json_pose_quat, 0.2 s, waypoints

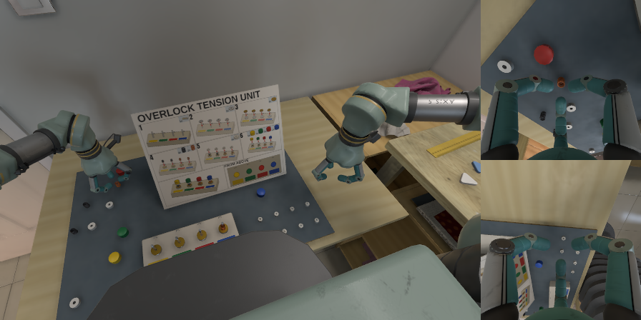R 357 -379 137, 0 0 -100, -91 42 0, 36, tips 0 -26 132, 23 13 133, -23 13 133. L 608 238 36, 0 0 -100, -13 -99 0, 26, tips 0 21 132, 18 -10 133, -18 -10 132. Base. Head -18 51. Camera 98 -25 658, 59 -20 -78, -32 -95 0
{"right": {"position": [0.357, -0.379, 0.137], "rotation": [0.000, 0.540, -0.841, 0.000], "gripper": 0.036, "thumb": [0.000, -0.026, 0.132], "index": [0.023, 0.013, 0.133], "middle": [-0.023, 0.013, 0.133]}, "left": {"position": [0.608, 0.238, 0.036], "rotation": [0.002, 0.998, -0.066, 0.000], "gripper": 0.026, "thumb": [0.000, 0.021, 0.132], "index": [0.018, -0.010, 0.133], "middle": [-0.018, -0.010, 0.132]}, "base": [0.000, 0.000, 0.000], "head": [-0.321, 0.898]}

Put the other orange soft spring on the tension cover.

{"right": {"position": [0.358, -0.379, 0.136], "rotation": [0.002, 0.547, -0.837, 0.001], "index": [0.023, 0.012, 0.132]}, "left": {"position": [0.609, 0.237, 0.017], "rotation": [0.001, 0.998, -0.066, -0.002], "gripper": 0.017, "thumb": [0.000, 0.016, 0.132], "index": [0.014, -0.008, 0.133], "middle": [-0.015, -0.008, 0.132]}}
